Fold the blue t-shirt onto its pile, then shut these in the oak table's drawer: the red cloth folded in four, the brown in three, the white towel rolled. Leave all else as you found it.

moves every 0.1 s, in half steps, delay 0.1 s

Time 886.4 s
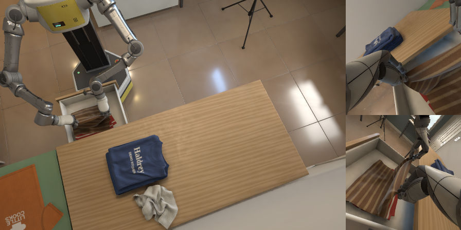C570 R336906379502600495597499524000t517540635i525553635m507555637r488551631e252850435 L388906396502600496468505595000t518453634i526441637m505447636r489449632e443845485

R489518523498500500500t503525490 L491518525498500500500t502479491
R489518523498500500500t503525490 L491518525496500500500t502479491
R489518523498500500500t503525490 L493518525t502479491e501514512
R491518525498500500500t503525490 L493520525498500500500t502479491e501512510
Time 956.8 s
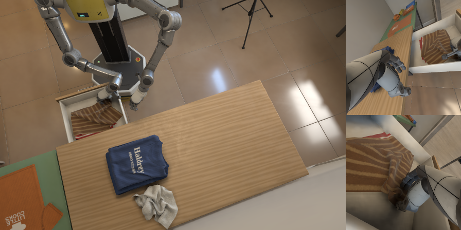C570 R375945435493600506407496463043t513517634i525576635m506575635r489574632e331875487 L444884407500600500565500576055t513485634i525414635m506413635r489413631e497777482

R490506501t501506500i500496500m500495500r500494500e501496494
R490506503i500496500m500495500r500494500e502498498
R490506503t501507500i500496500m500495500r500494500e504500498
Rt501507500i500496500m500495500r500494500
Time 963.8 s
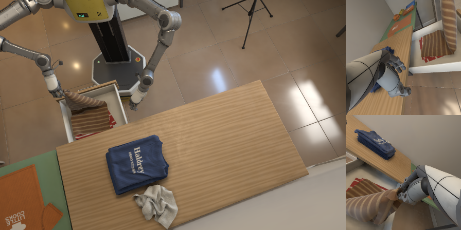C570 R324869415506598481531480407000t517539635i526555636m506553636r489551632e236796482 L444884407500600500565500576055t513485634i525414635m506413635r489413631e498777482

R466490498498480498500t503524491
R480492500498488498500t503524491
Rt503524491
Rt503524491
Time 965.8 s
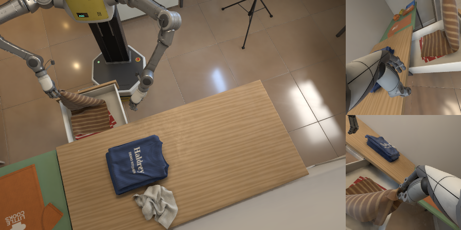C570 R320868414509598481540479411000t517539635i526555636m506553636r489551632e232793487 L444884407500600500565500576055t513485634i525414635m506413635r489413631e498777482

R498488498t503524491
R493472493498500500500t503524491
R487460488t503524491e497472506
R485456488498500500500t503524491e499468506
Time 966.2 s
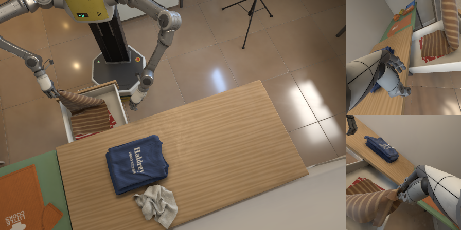C570 R319864413509598480540478411000t517539635i526555636m506553636r489551632e232792488 L444884406500600500565500576055t513485634i525414635m506413635r489413631e498777482

R487456488496500498500t503524491e501470506
R487458488t503524491e499476508
R485458488498500500500t503524491e501478506
R485456488496500500500t503524491e499476508
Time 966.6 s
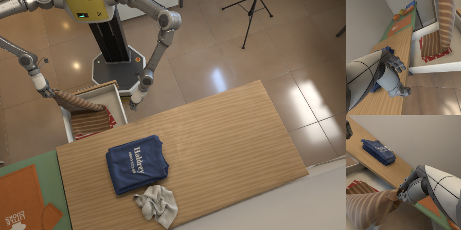C570 R316855410510597479540476411000t517539635i526555636m506553636r489551632e231785491 L444884407500600500565500576055t513485634i525414635m506413635r489413631e498777482

R487458488t503524491
R487458488498502500500t503524491
R491466491t503524491
R496482498498500500500t503524491
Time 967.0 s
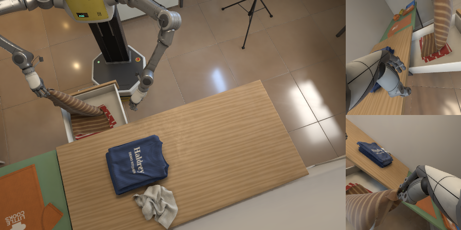C570 R313846407510597477539475412000t517539635i526555636m506553636r489551632e230779493 L444884407500600500565500576055t513485634i525414635m506413635r489413631e498777482

Rt503524491
Rt503524491
Rt503524491
Rt503524491
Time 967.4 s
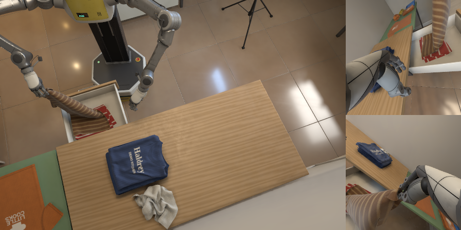C570 R313845406510597476539474412000t517539635i526555636m506553636r489551632e230778494 L444884407500600500565500576055t513485634i525414635m506413635r489413631e498777482

Rt503524491
Rt503524491 B493500500
Rt503524491 B479500500
Rt503524491 B464500500
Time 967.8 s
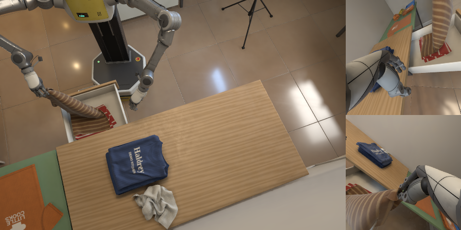C570 R313846407510597477539475412000t517539635i526555636m506553636r489551632e230778495 L444885408500600501565499576055t513485634i525414635m506413635r489413631e498777483

Rt503524491 B454500501
Rt503524491 B452500501
Rt503524491 B457500500
Rt503524491 B469500500
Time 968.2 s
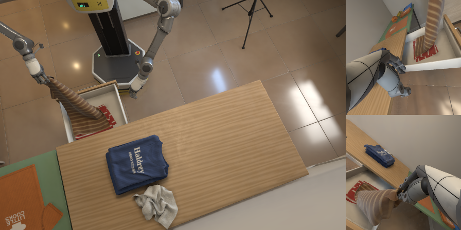C570 R311844432510596475539473412000t517539635i526555636m506553636r489551632e228778517 L443883432500600499565500576055t513485634i525414635m506413635r489413631e496777506

Rt503524491 B486499500
Rt503524491
Rt503524491
Rt503524491
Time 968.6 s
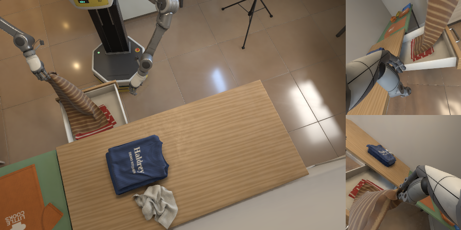C570 R311846433510597476539474412000t517539635i526555636m506553636r489551632e228779520 L442885433500600500565500576055t513485634i525414635m506413635r489413631e495778509

Rt503524491
Rt503524491
Rt503524491
Rt503524491
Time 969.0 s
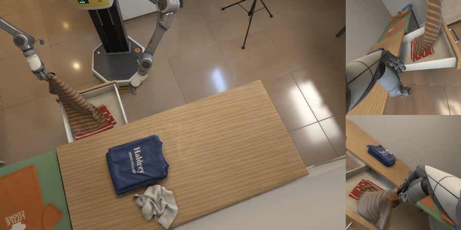C570 R311845434510596476539474412000t517539635i526555636m506553636r489551632e228778521 L442884434500600500565500576055t513485634i525414635m506413635r489413631e496777510

Rt503524491
Rt503524491
Rt503524491
Rt503524491
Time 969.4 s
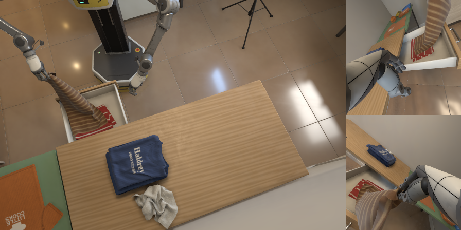C570 R311846433510597476539474412000t517539635i526555636m506553636r489551632e228779521 L442884434500600500565500576055t513485634i525414635m506413635r489413631e495777509

Rt503524491
Rt503524491
Rt503524491
Rt503524491 Lt500499500
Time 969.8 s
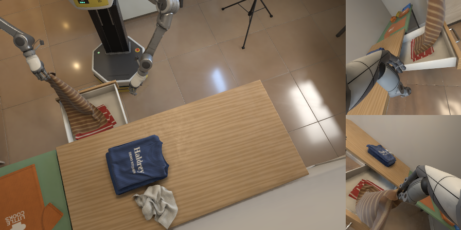C570 R311845433510597476539474412000t517539635i526555636m506553636r489551632e228779521 L442884434500600500565500576055t513485634i525414635m506413635r489413631e495777509

Rt503524491 L489498507501496506500t501496500i500504500m500504500r500504500
Rt503524491 L472498515506488515500t501495500i500505500m500505500r500505500
Rt503524491 L461500522510482519500t501495500i500505500m500505500
Rt503524491 L457500523510480521500t501496500i500505500m500505500r499505500
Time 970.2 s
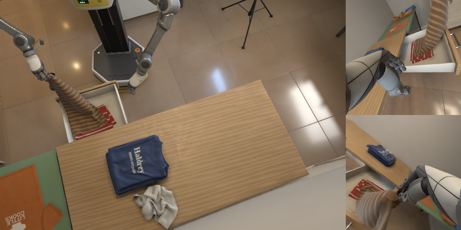C570 R311845434510597476539474412000t517539635i526555636m506553636r489551632e228779521 L438884436493600503560502580047t513481634i525418635m506417635r489416631e497779510

Rt503524491 L457500521510480521500t500498500i500501500m500501500
Rt503524491 L457500521510482521500t500491498i500505499m500503499r500503500
Rt503524491 L457500521510482521500t500498500i500501500m500501500
Rt503524491 L457500523510482521500t500495500i500504500m500502500
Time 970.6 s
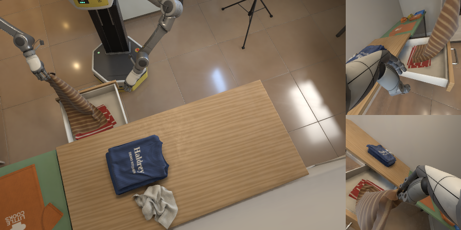C570 R311845433510597476539474412000t517539635i526555636m506553636r489551632e228779521 L427884440477597509548504588037t514475633i525422635m506421635r489421631e501788514

Rt503524491 L457500521510482521500t499503501i500499501m500500501
Rt503524491 L457500521510482521500i500499500
Rt503524491 L457500521510482521500
Rt503524491 L457500523510482521500
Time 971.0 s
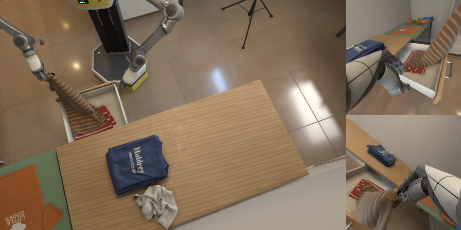C570 R311845433510597476539474412000t517539635i526555636m506553636r489551632e228779521 L417884444460591512534503594039t514477634i525422636m506421636r489421631e504800517

Rt503524491 L459500523508480521500
Rt503524491 L457500523508480521500t500499500m500501500
Rt503524491 L449504522507482523500t501496500i500504500m500504500r500503500
Rt503524491 L435510520503484527500t500496499i500502500m500502499r500504500
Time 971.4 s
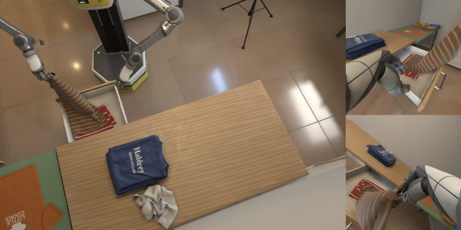C570 R311845434510597476539474412000t517539635i526555636m506553636r489551632e228779521 L407884449445583511520501598039t514477634i525422635m506422636r489421631e506814522

Rt503524491 L429514518499484528500t501489498i500506499m500503499
Rt503524491 L427516518496482530500t500499500i500501500m500501500
Rt503524491 L427516518496482530500t500496500i500503500m500502500e451630540
Rt503524491 L427516518498484530500t500492498i500505499m500504499e438624543
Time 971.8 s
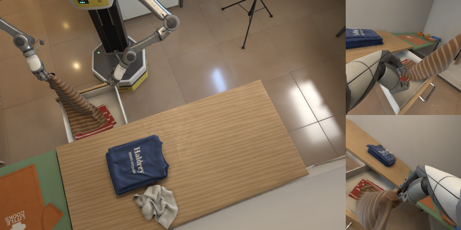C570 R311845433510597476539474412000t517539635i526555636m506553636r489551632e228779521 L391887452428569503507503600028t515470633i525426635m506425635r489425631e500839529

Rt503524491 L425514517498484530500t500503500i500499500m501500500e425626552
Rt503524491 L425516519496482530500t499505501m500499501e412624560
Rt503524491 L423516519496482530500i500496501m500498501e399620567
Rt503524491 L423516519499482528500
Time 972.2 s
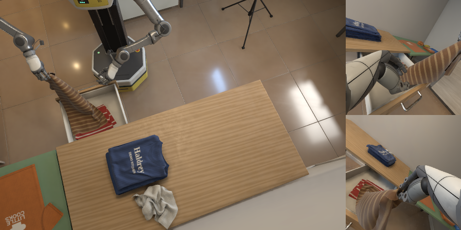C570 R311845433510597476539474412000t517539635i526555636m506553636r489551632e228779521 L374889455415552492493504600030t515472634i525426635m507426635r489425631e485865539

Rt503524491 L423516519499482528500
Rt503524491 L423514519496482530500
Rt503524491 L423514519496482530500
Rt503524491 L423516519497484528500
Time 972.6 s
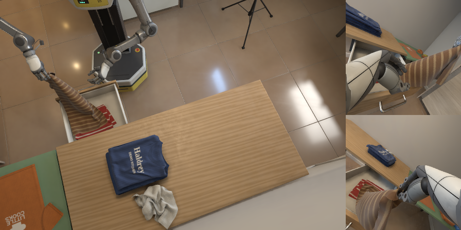C570 R311845433510597476539474412000t517539635i526555636m506553636r489551632e228779521 L357892458408532480480502598032t515473634i525425635m506425636r489425631e459887556

Rt503524491 L442512515498488520500
Rt503524491 L473504509499494510500
Rt503524491
Rt503524491
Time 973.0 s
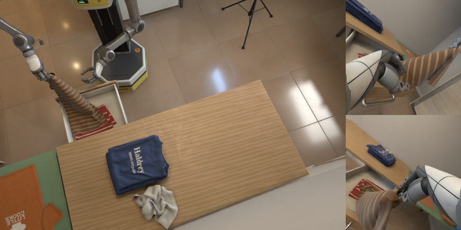C570 R310845434511597476539474412000t517539635i526555636m506553636r489551632e228779520 L348893460406521473473500596032t515473634i525425635m506425636r489425631e436894570

Rt503524491
Rt503524491
Rt503524491
Rt503524491 L502496504
